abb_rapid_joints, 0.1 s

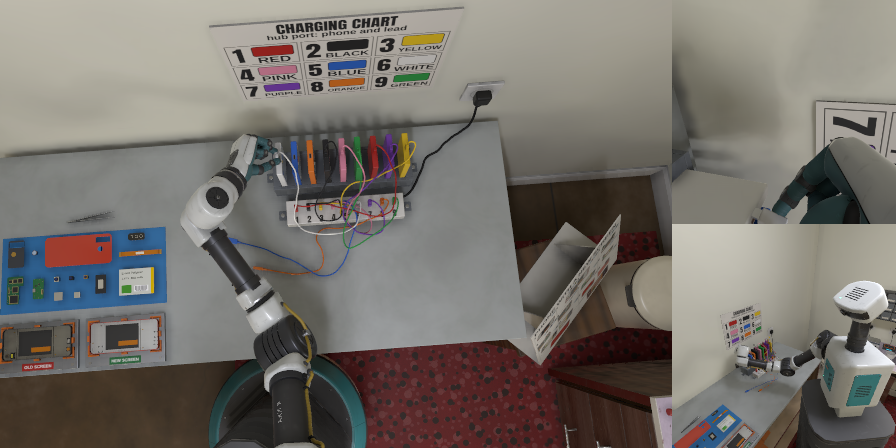R joints 31 22 69 -33 -75 7, 508 -560 1011, -34 -65 -68, 88 -48 2, 1, tips 16 35 125, 16 58 125, 7 45 63, -10 43 55, -22 42 50. Torso joints 430. Base. Camera 166 -430 2091, 13 -11 -99, -70 -71 -1
MoveAbsJ [30.6,21.8,69.3,-33.4,-75.0,6.8], vmax, fine, tool0;
g_MoveTo 0.9;
Set_thumb [16.2,35.3,124.8];
Set_index [15.8,57.6,125.4];
Set_middle [6.7,44.8,62.7];
Set_ring [-9.8,43.1,55.4];
Set_little [-21.9,42.3,50.4];
Set_torso [430.3];
Set_base [0.0,0.0,0.0];

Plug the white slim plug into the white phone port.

MoveAbsJ [30.7,21.7,69.0,-33.8,-75.0,6.5], vmax, fine, tool0;
g_MoveTo 0.4;
Set_thumb [16.9,49.1,120.6];
Set_index [18.1,43.6,120.4];
Set_middle [6.7,44.9,62.7];
Set_ring [-9.9,43.2,55.3];
Set_little [-21.5,42.3,50.3];
